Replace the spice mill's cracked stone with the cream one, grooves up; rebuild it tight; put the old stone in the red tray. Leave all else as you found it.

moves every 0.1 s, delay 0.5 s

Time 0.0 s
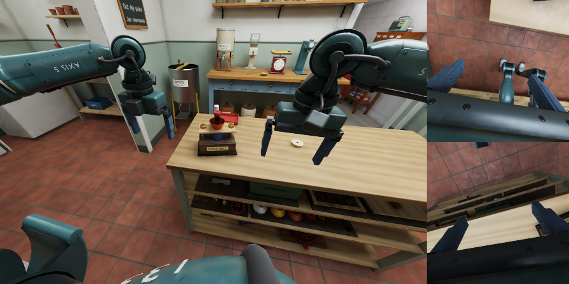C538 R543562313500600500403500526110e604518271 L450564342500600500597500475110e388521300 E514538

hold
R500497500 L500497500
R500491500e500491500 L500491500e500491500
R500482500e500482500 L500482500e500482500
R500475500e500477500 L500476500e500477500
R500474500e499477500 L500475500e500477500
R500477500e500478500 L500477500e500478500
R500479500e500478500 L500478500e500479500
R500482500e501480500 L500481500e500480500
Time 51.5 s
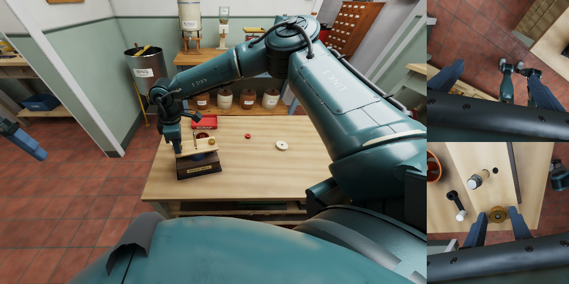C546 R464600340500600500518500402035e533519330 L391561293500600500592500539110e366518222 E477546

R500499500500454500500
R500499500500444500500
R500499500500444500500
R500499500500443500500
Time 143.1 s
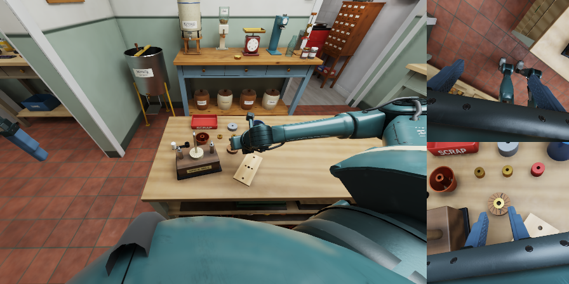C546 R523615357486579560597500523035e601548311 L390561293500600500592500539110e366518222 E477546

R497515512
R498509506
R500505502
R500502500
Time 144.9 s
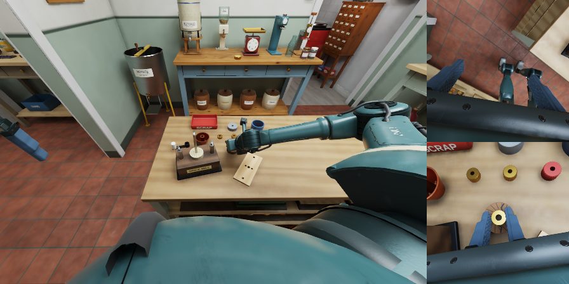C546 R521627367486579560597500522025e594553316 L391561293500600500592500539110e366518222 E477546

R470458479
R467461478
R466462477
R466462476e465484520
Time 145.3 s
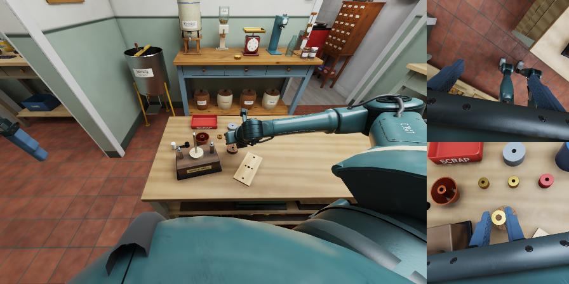C546 R518613365486578560597500523025e596548315 L390561293500600500592500539110e366518222 E477546

R466463476e461480518 Le500500500
R465465476
R465473476
R469485479
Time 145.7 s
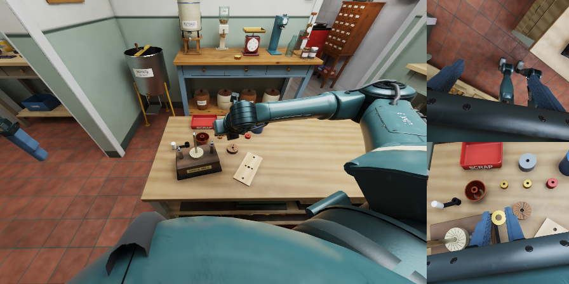C546 R506595356486578560597500522025e588543322 L390561293500600500592500539110e366518222 E477546

R479501486
R490513493
R497513498
hold
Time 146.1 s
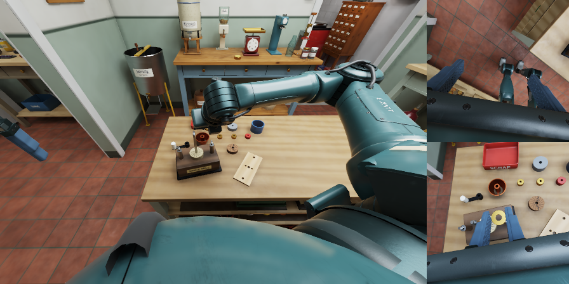C546 R490578346486578560597500522025e571536330 L391561293500600500592500539110e366518222 E477546

hold
hold
R499500506
R498501512
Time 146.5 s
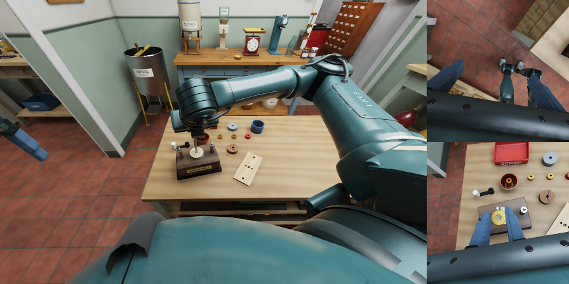C546 R481577339486579560597500522025e559535333 L391561293500600500592500539110e366518222 E477546

R497505513
R497509511
R498513507
R499517502e501506501
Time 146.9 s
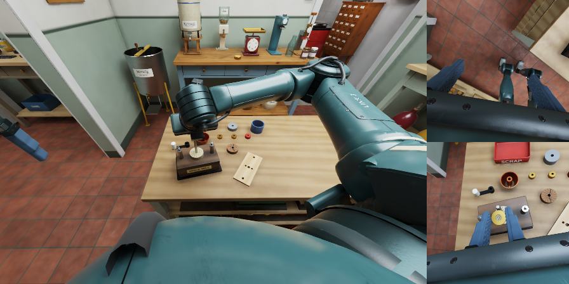C546 R481579339486579560597500523025e559536333 L391561293500600500592500539110e366518222 E477546

R500519500e500506500
R500523500
R500534500
R500542500
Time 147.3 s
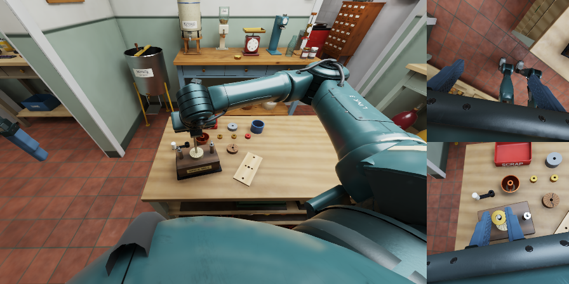C546 R480581345486579560597500522025e559537333 L391561293500600500592500539110e366518222 E477546

R500542499
R500536500
R500525500
R500514500e499503500
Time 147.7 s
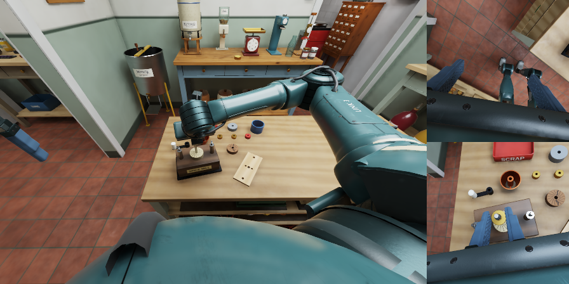C546 R480591345486578560597500522025e559541333 L390562293500600500592500539110e366519222 E477546

R500505500e498500500
Re499500500
R500501499499500500500
hold
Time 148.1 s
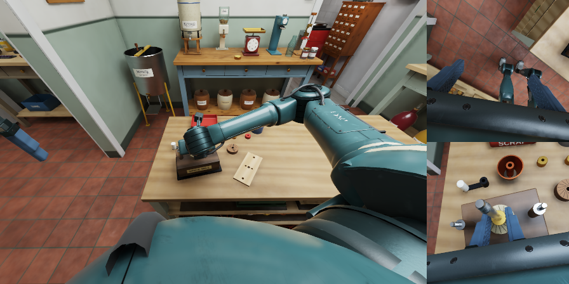C546 R480608345486578560597500522025e558550332 L390561293500600500592500539110e366519222 E477546

R500501499499500500510
R500501500499500500509
hold
hold
hold
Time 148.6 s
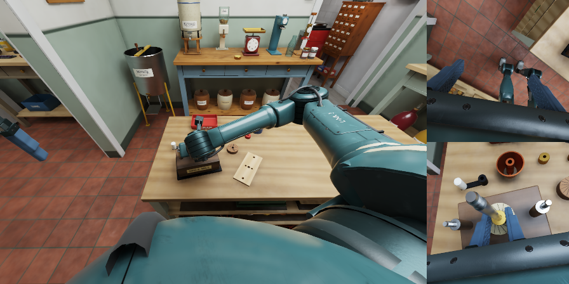C546 R480609345486578561597500522025e558551332 L390561293500600500592500539110e366518222 E477546

hold
R501494497
R502484495
R502468494
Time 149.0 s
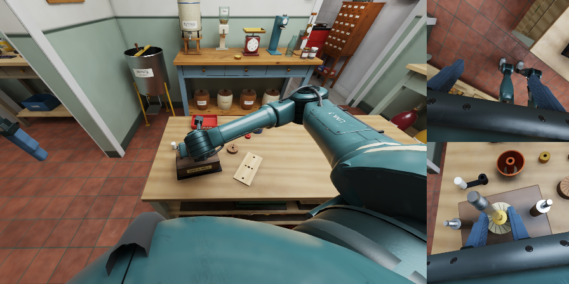C546 R480609345486579560597500523034e558551332 L391561293500600500592500539110e366518222 E477546

R502456495500501500534
R502449496e502473502
R503449498e502471501
R509454505500501500500e510474498
R516464515500502500500
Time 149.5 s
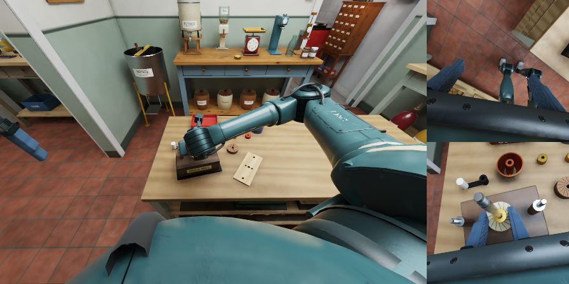C546 R480605343486579560597500522034e558550332 L391561293500600500592500539110e366518222 E477546

R523483526500502500500
R528502534
R529515538500501500500
R529521538
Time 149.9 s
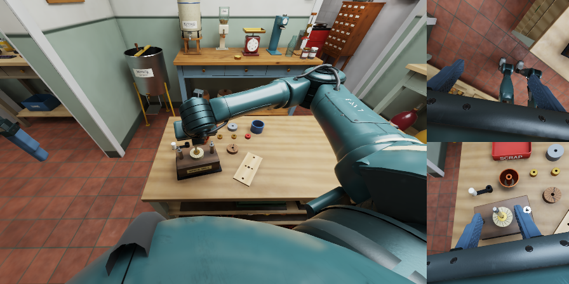C546 R481584342487579560598500522060e559540333 L391562293500600500592500539110e366519222 E477546

R529524538501501500500
R528524537501502500500
R528524537
R528524537500501500500
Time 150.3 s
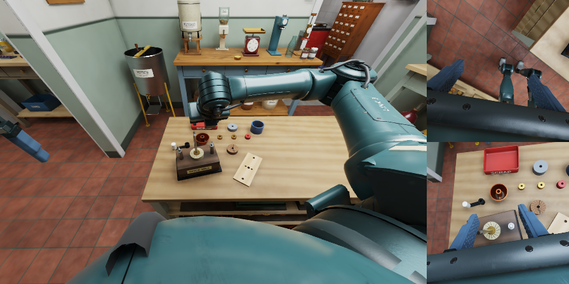C546 R492580354488579560598500519068e571537330 L390562293500600500592500539110e366519222 E477546

R529524537
R529524537500501500500e510503494
R527526536
R526528534501501500500
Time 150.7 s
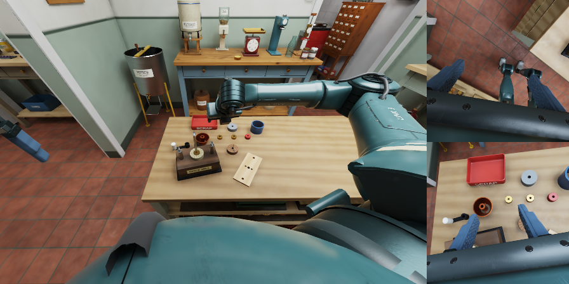C546 R504590370489579561599500517068e583542325 L390562293500600500592500539110e366519222 E477546

R523534529500501500500
R517537523500501500500
R510532514500501500500
R504522505
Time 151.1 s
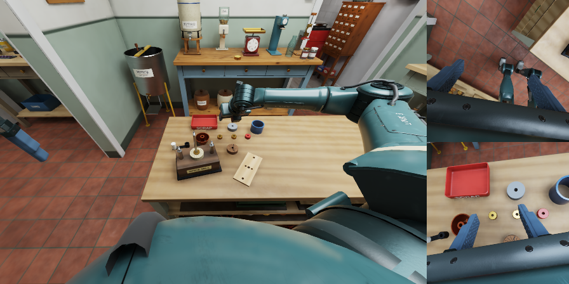C546 R515598384490579560599500516068e589544321 L390562293500600500592500539110e366519222 E477546

R501511501
hold
hold
hold
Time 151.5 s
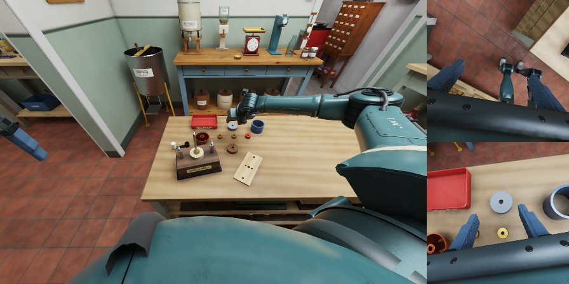C546 R526614397491579560599500515068e588548321 L390561293500600500592500539110e366518222 E477546

hold
R499506505
R498512510
R497521516
R497526520e479510509
R498523518
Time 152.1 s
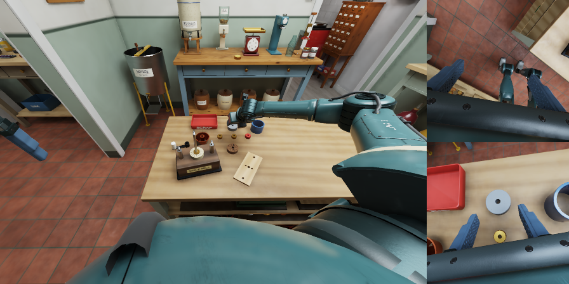C546 R526618398491579561599500514068e587550321 L391561293500600500592500539110e366518222 E477546

R498516512
R499509506
hold
R500501500
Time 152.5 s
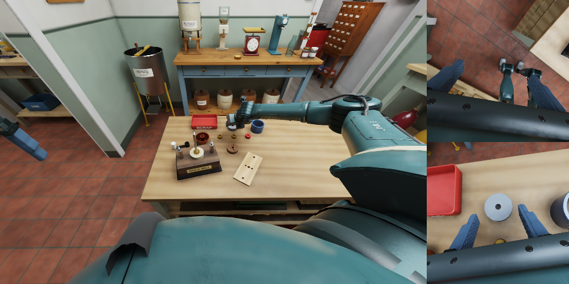C546 R526625403491579561599500514068e583553323 L391561293500600500592500539110e366518222 E477546

R500500500500500500476
R500500500
hold
hold
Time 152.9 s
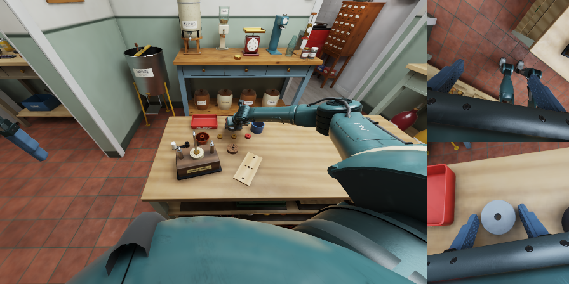C546 R525631408491579561599500514068e577556325 L391561293500600500592500539110e366518222 E477546

hold
hold
hold
R500491499
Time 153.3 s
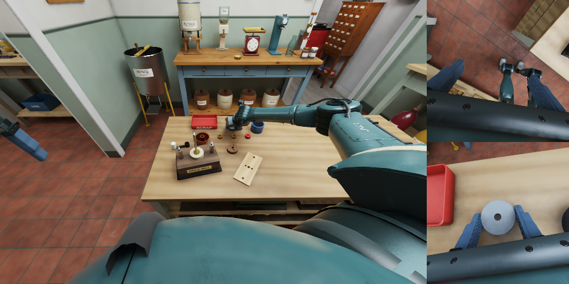C546 R525631408491579561599500514056e577556325 L391561293500600500592500539110e366518222 E477546

R498481497
R493469490
R488462479
R483461470501499500500
R480464465500498500500e511483497
R478468462
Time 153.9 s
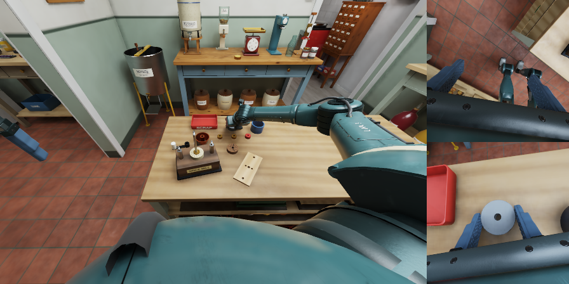C546 R525629407491579561599500514055e578556325 L391561293500600500592500539110e366518222 E477546

R478470461500499500500
R478471461500499500500
R477470461
R476471460500499500500
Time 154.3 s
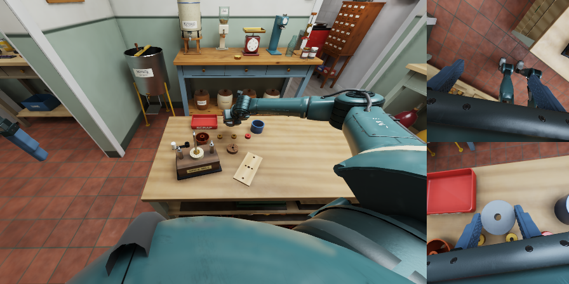C546 R519613398490579561599500515055e583550324 L390561293500600500592500539110e366518222 E477546

R476471460500498500500
R477471460e488488507
R477471461e483486509
R476470460499499500500e478485510 Le500500500
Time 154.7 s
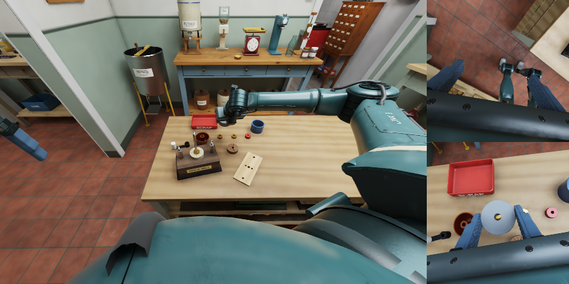C546 R509600381489579561599500517055e585545323 L390561293500600500592500539110e366518222 E477546

R477471461
R477472461500499500500
R477474460500498500500
R477484461
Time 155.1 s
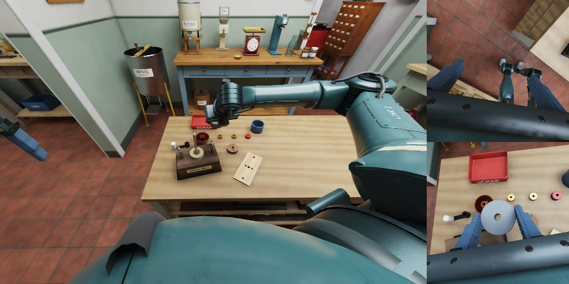C546 R500588364488578561598500519055e581542325 L391561293500600500592500539110e366519222 E477546

R480496466500499500500
R487508478500499500500
R494515490
R499512497
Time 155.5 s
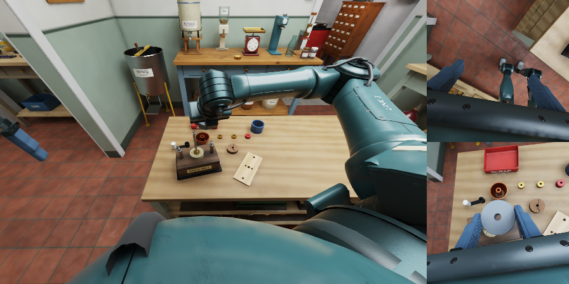C546 R489575347487579560598500520055e571535329 L390561293500600500592500539110e366518222 E477546

R500504499500499500500
hold
hold
R497500511e501495499
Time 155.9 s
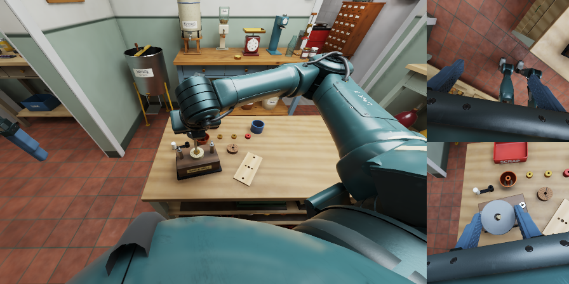C546 R482575335486579560598500522055e559533333 L391561293500600500592500539110e367518222 E477546

R495500521e503497499
R494504524
R495509521
R497514512
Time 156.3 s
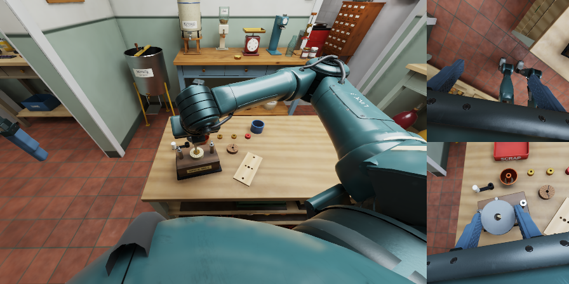C546 R482577335486579560597500523055e558535333 L391561293500600500592500539110e366518222 E477546

R499516504
R500525500
R500533499
R500540499
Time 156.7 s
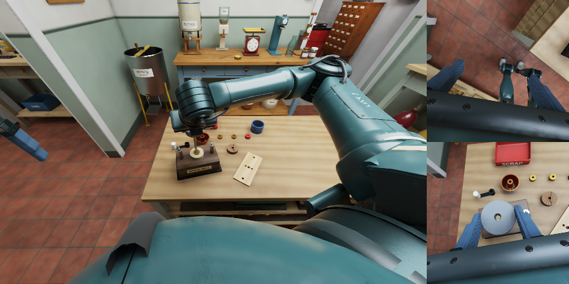C546 R480579343486579560597500523055e559535332 L391562293500600500592500539110e366519222 E477546

R500539500e498519499
R500534500e498514499
R500527500
R500517499
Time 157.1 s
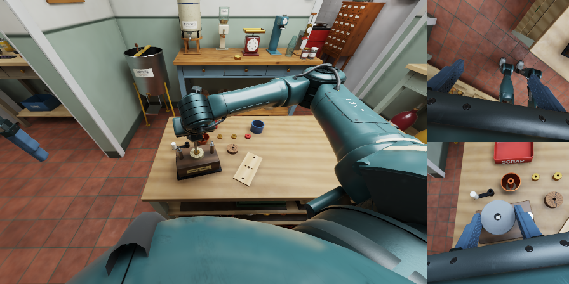C546 R479588345486579560597500523056e559539333 L390562293500600500592500539110e366519222 E477546

R500511499
R500504500
R500501500
hold
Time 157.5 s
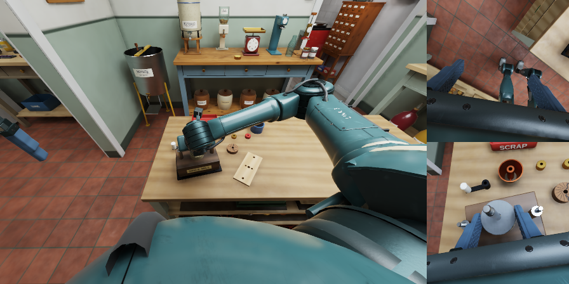C546 R480603345486579560597500523056e558547332 L390561293500600500592500539110e366519222 E477546

hold
R500500500500500500513
hold
hold
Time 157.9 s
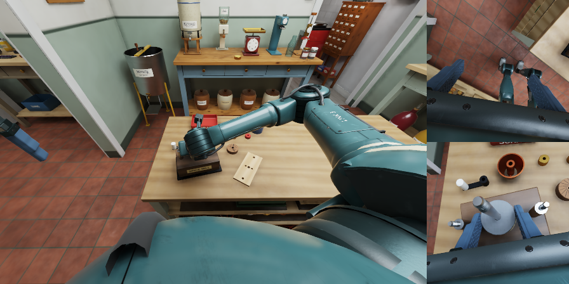C546 R480608345486579560597500523056e558550332 L391561293500600500592500539110e366519222 E477546

hold
hold
hold
R502493495
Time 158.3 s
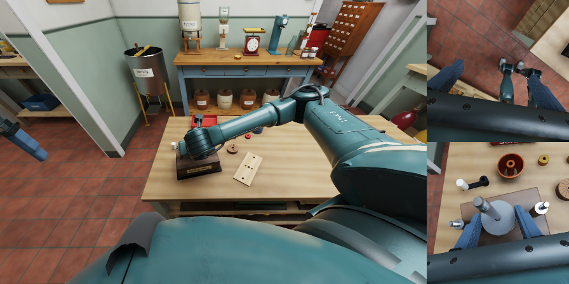C546 R480608345486579560597500523061e558550332 L391561293500600500592500539110e366519222 E477546

R503484489
R503470489500502500500
R502459492500504500512
R502452494500504500500e495475502
R503448495500505500500e496470502 Le500500499
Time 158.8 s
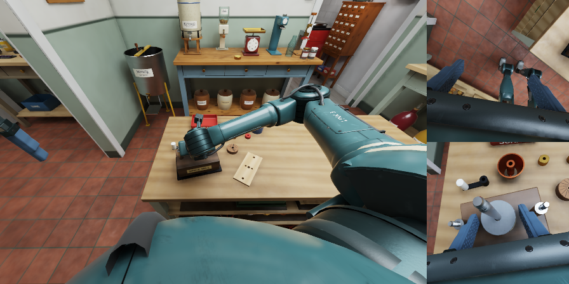C546 R480607345486579560597500523069e558550332 L391561293500600500592500539110e366519222 E477546

R508448500500506499500
R515454505500507499500
R527474516500508500500
R536493525500507500500
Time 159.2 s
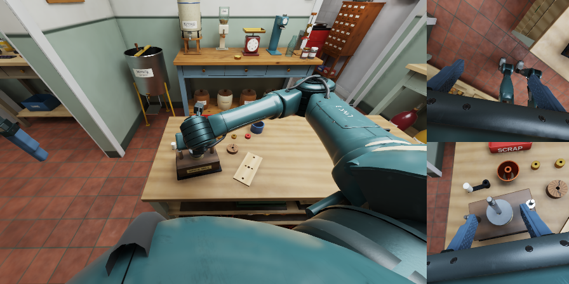C546 R481593340488579561598500519078e558545332 L391561293500600500592500539110e366518222 E477546

R541510530500507500500
R540520530500506500500
R540525531500505500500
R539526531500505500500e537509483
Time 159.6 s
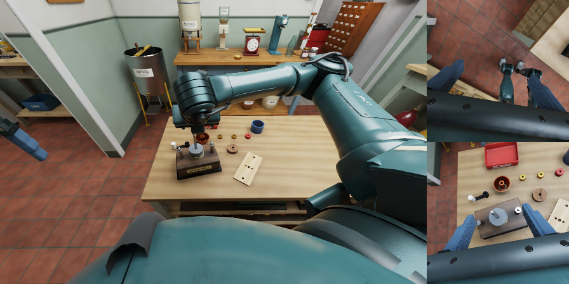C546 R486572341493578562599500511081e559534333 L391561293500600500592500539110e367518222 E477546

R539526530500505500500
R539525530500505500500
R539525530500505500500
R540525530501506500500
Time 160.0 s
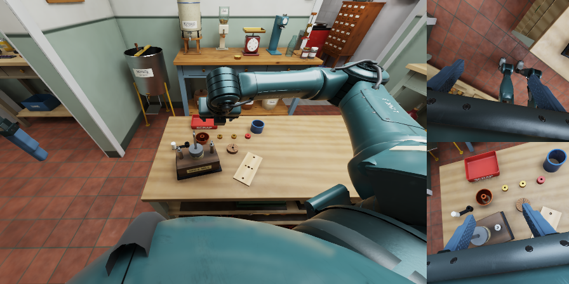C546 R503577353500579562600500501081e575536328 L391561293500600500592500539110e366518222 E477546

R539525530501505500500
R539525530500505500500
R539524530500505500500e511503490
R539524530500505500500e509501492
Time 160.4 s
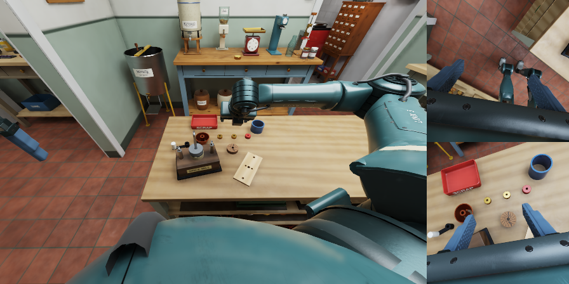C546 R520588366504579561600500493081e590541320 L390561293500600500592500539110e366518222 E477546

R538524529500505500500e505502495
R537524528500505500500
R528518522500504500500
R519512515501503500500
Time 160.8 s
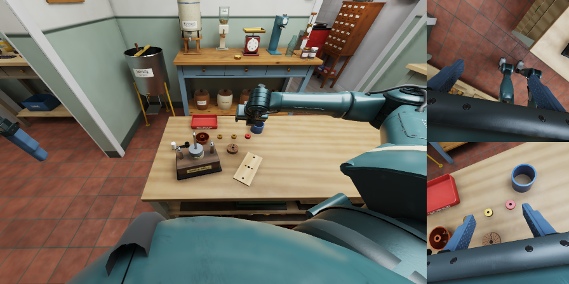C546 R537599379509579561599500485081e598544314 L390561293500600500592500539110e366518222 E477546

R508505507
hold
R500500500
hold
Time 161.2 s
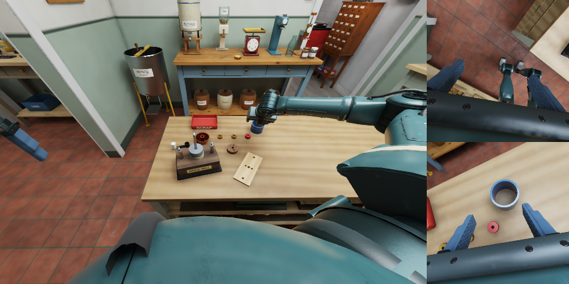C546 R554610391513579560598500478081e601545311 L391561293500600500592500539110e366518222 E477546

R500501500
R501505504
R502512509
R503521516
R504526521
R504523518
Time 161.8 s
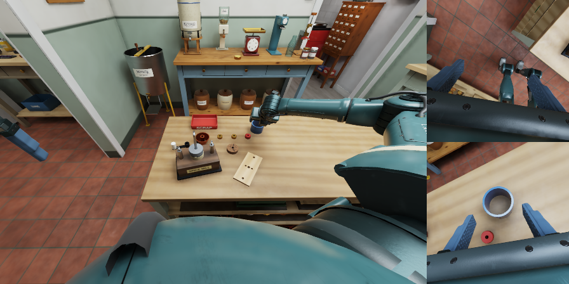C546 R557612394514579560597500477081e600546311 L390561293500600500592500539110e366518222 E477546

R503516513
R501508506
R500504502
hold
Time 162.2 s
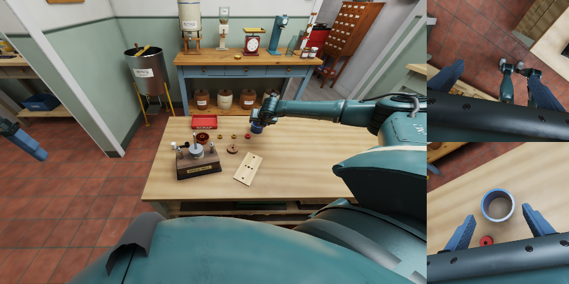C546 R558617398514579560597500476081e598548314 L390561293500600500592500539110e366518222 E477546

hold
R500500500500500500477
hold
hold
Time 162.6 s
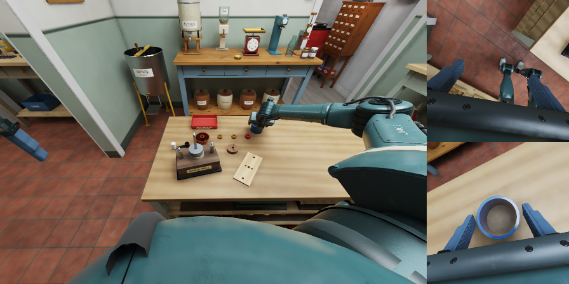C546 R559625404514579560597500476081e594551316 L391561293500600500592500539110e366518222 E477546

hold
hold
hold
hold
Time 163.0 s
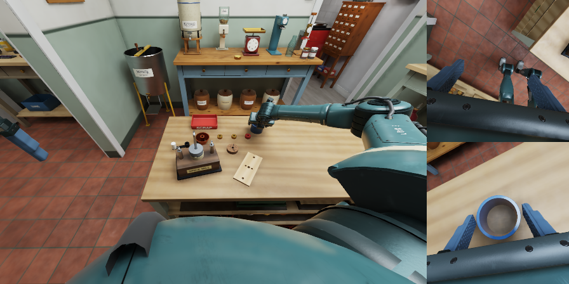C546 R559625404514579560597500477075e593552317 L390561293500600500592500539110e366518222 E477546

hold
R500491500
R499481499500499500500
R495466497500497500500
R491456493500495500500e511482494
R483453487500494500500
R475459481500494500500
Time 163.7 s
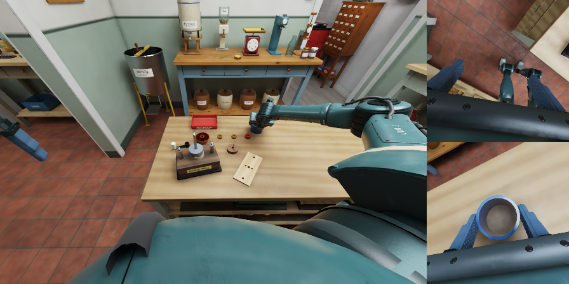C546 R559625404514579560597500477068e593552317 L390561293500600500592500539110e366518222 E477546

R467467476500494500500
R463473473500494500500
R461477471500494500500
R460479470500494500500
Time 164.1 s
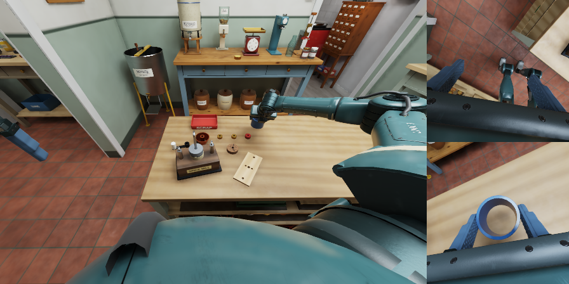C546 R557612402512579561598500481068e597546314 L390561293500600500592500539110e366518222 E477546

R460480469500494500500e490492509
R460480470500495500500
R460480470499495500500
R461481470499494500500
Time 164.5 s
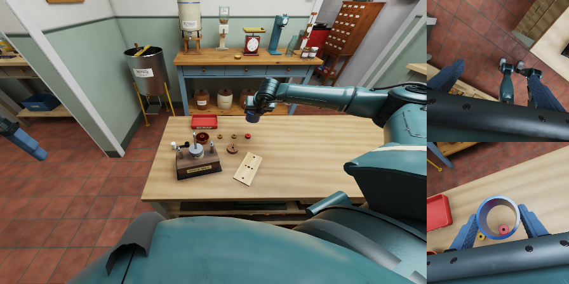C546 R544597393506579561599500490068e599542313 L390561293500600500592500539110e366518222 E477546

R460480470500494500500
R461481470500495500500
R461480470500495500500e474488515
R460480470500494500500
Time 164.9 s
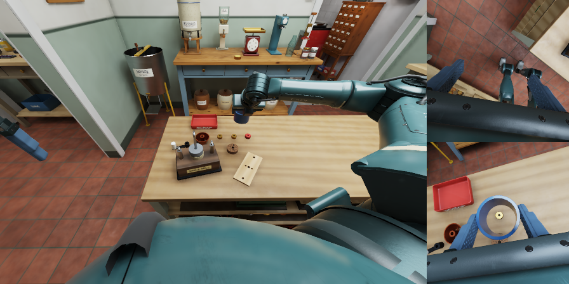C546 R529589381502578562600500497068e595540317 L391561293500600500592500539110e366518222 E477546

R460480469500494500500
R460482469500494500500
R460485469500494500500
R462490472500494500500
